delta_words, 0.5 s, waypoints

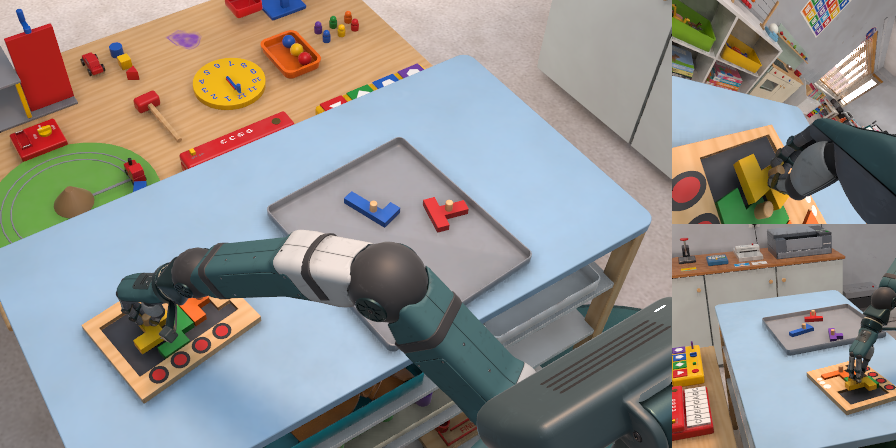R -328 1217 814, -4 99 10, -91 -8 41, 6, tips 15 34 125, 24 55 125, 7 55 126. Base. Camera 1277, 0 77 64, 100 0 0

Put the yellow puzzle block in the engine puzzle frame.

R down 6 tipaway 0 close 6t502511497i498493497m499493497 B500500500
